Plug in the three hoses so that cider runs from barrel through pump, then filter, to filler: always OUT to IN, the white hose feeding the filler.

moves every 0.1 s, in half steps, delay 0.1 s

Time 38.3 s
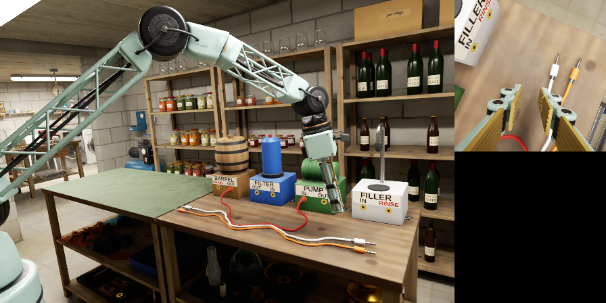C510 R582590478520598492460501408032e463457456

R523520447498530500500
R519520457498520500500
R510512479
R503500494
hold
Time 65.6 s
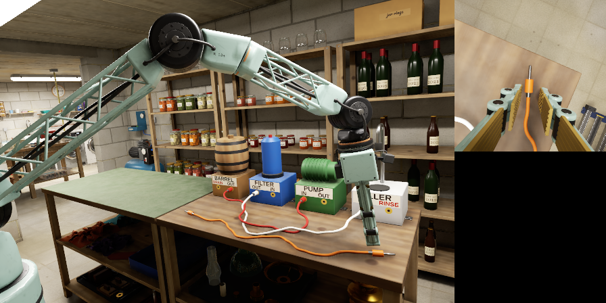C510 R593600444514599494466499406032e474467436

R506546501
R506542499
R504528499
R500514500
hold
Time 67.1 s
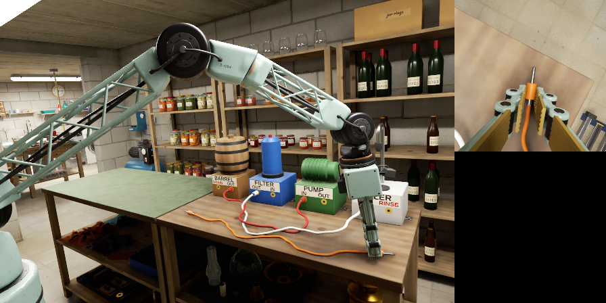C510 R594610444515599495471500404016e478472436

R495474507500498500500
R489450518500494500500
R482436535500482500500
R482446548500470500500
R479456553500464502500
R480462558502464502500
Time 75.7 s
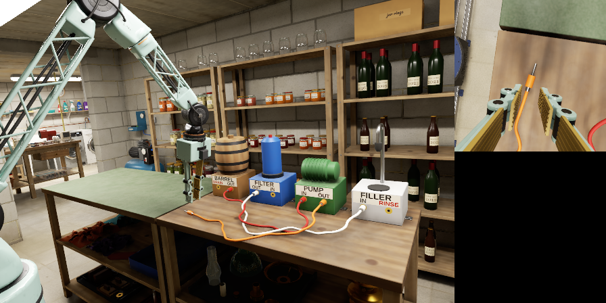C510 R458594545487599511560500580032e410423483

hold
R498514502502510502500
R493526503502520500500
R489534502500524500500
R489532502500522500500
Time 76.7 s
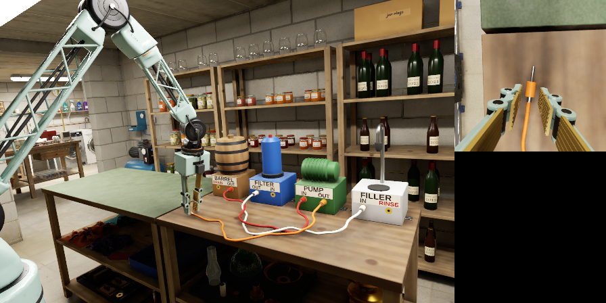C510 R455608547487598513573501568032e415429489

R498506500
hold
hold
hold
R500500500500500500468
hold
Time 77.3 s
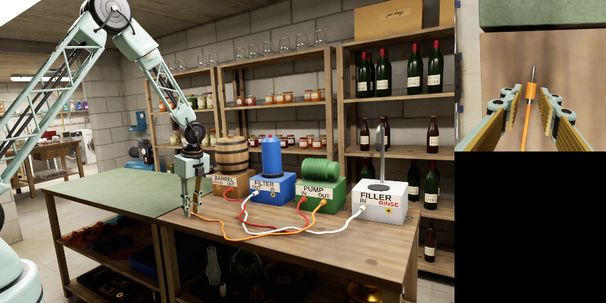C510 R455610547487598514573500568032e416430490

hold
hold
hold
hold
hold
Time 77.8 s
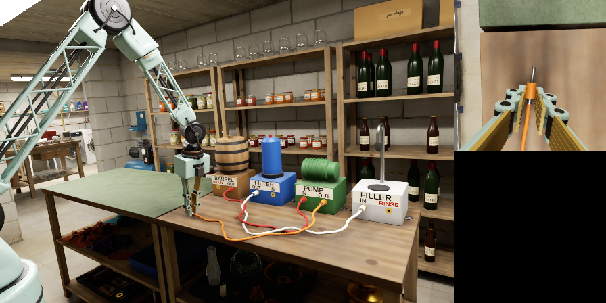C510 R455610547487598514573500568016e416430490

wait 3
R511476498500504500500
R525450496500508500500
R542438493500518500500
R556446493500530500500
R560458492500536500500
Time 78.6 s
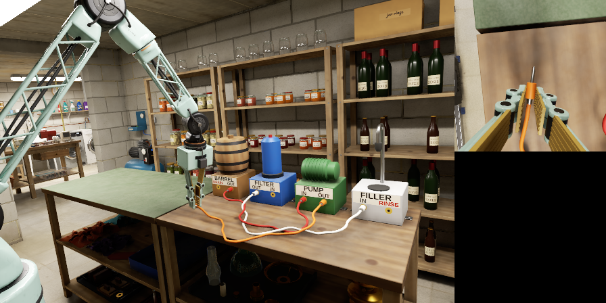C510 R461600546489598515580500560016e414426485

R564466492500538500500
R564474492500538500500
R566476493500538498500
R566482493498536498500
R568486493498536498500
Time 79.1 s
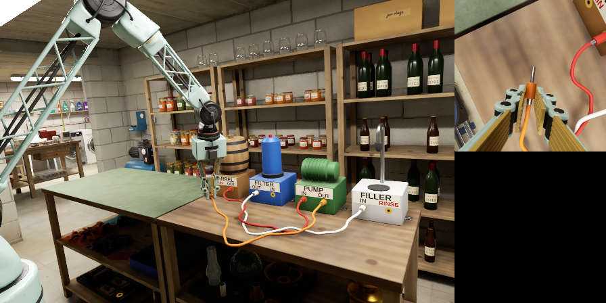C510 R478592544493598518596501530016e417425479

R568490491500538498500
R569492489501538496500
R570496492501538496500
R568498493498538498500
R570500492498536498500
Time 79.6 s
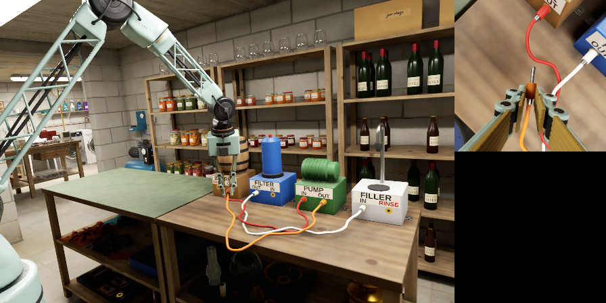C510 R496590541500598519600501495016e423428477

R568502491501536496500
R568508493501538496500
R568510493501538496500
R568514495500538498500
R567520499500536498500
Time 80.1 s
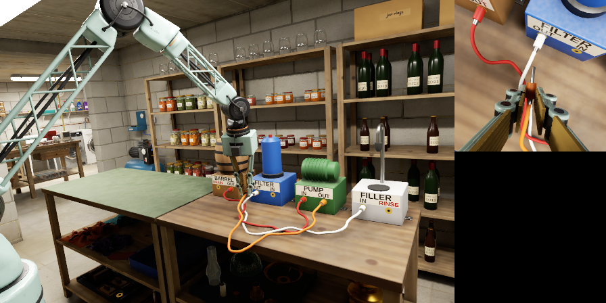C510 R514591539506598517593501462016e430433477

R568526505499534496500
R563530509499530496500
R550530515501520496500
R534528516501508496500
R516516513501502496500
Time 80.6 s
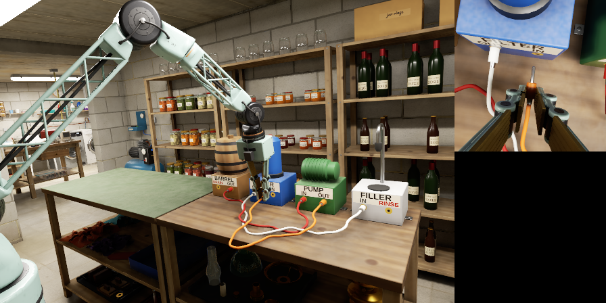C510 R530598541510598515580501440016e440443480

hold
hold
hold
R507502509
R513500518
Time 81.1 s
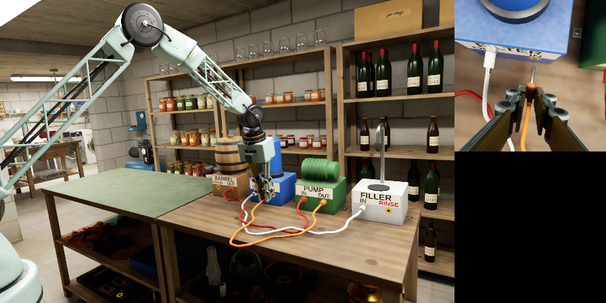C510 R531600542511598515580500440016e441444481

R514502523
R515500521
R517500521
R515500521
R515500521
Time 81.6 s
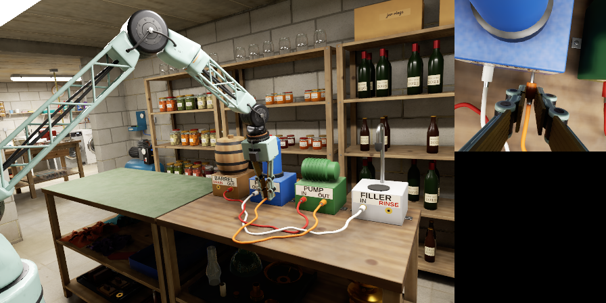C510 R535600548510598514580500440016e444449485

R515498521
R515498519
R518498523
R518498523
R517498521
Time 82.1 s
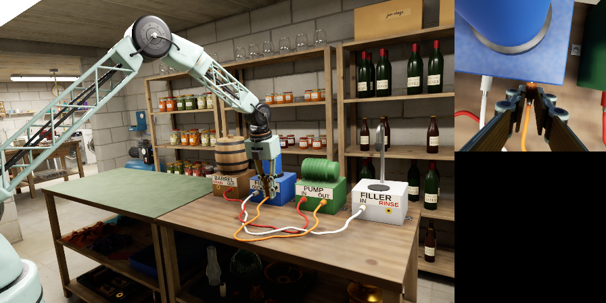C510 R538600551510599513580500440016e445452487

R517498521
R520498524
R520498526
R517498521
R510498512
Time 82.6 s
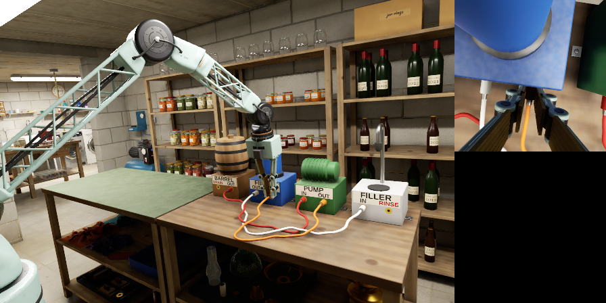C510 R538600552508599511580500440016e447454488

R503498505
R500498500
R498498498
R496498497
hold
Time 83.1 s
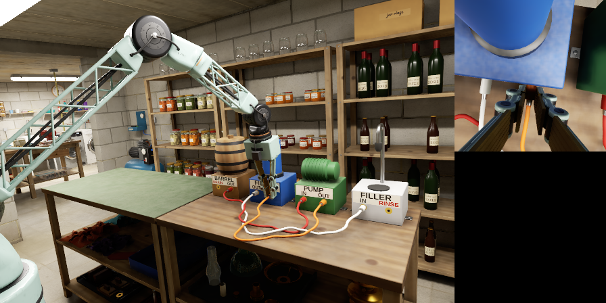C510 R538600552511598514580500440016e445452487

hold
R496498497502500500520
hold
hold
hold
hold
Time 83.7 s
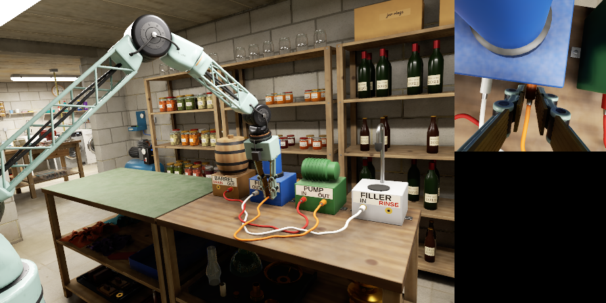C510 R538600551511598515580500440027e445451486

hold
R497486493
R489458484
R478430472500500500534
R470418461
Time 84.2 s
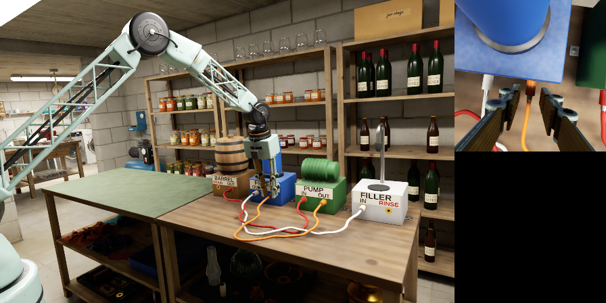C510 R537596550511598515580500440036e443448485

R464422451
R458426446
R460436447
R466450452
R477468468
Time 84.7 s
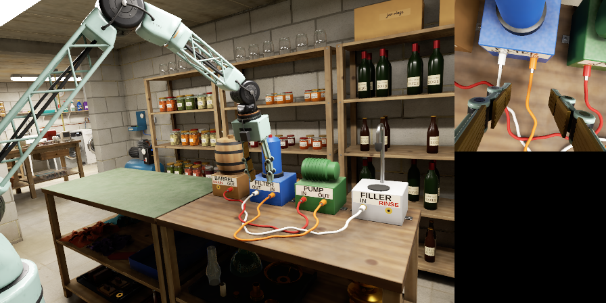C510 R527576537513598516580500440070e430431473

R488486486
hold
hold
hold
hold
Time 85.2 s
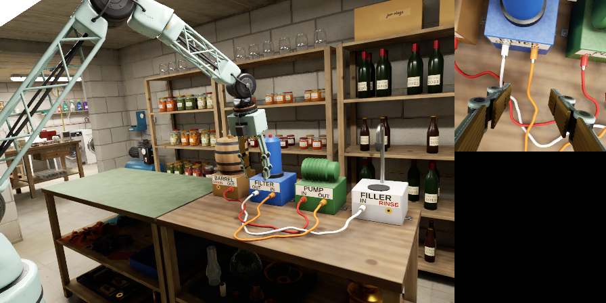C510 R524572533512598516580500440070e427428470

hold
hold
hold
hold
hold
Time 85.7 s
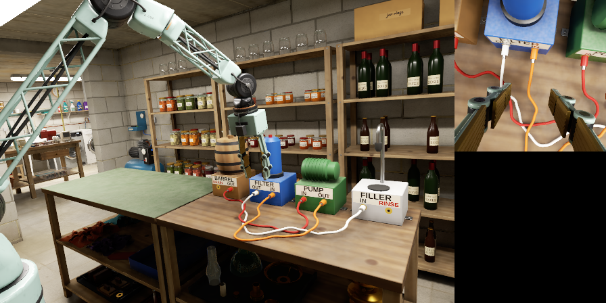C510 R524572533511598515580500440070e427428470

hold
hold
hold
hold
hold
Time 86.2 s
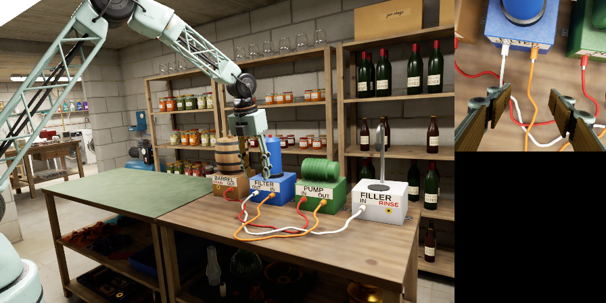C510 R524572533511598515580500440070e427428470

done
